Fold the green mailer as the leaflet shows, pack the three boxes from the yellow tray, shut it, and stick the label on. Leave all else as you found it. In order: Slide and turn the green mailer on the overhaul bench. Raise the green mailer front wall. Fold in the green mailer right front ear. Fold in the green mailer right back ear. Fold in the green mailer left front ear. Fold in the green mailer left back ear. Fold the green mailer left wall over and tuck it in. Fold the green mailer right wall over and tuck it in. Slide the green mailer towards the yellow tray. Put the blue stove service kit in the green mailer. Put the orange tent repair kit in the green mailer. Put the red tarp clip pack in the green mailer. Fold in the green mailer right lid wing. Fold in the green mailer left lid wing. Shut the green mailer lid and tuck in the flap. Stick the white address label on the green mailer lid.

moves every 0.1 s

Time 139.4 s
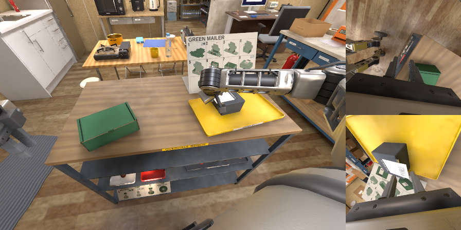C547 R549596367538574555421557477037e594544311 L401584294504600492461509592029e376536231 E476547

hold
R500500501
hold
hold
hold
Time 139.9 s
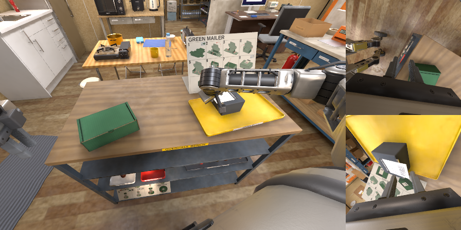C547 R549596368538574555421557477037e594544311 L401584294504600492461509592029e376536231 E476547

R505511508
R510521516
R511521516
R508514510
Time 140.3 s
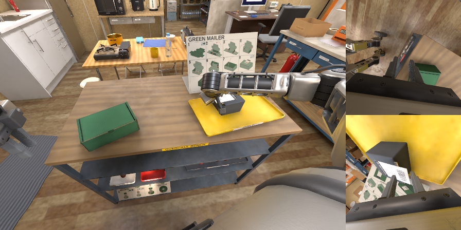C547 R552604373538574555421557477037e594545310 L401584294504600492461509592029e376536231 E476547

R504506505
R503499502
R501494501
R500490500
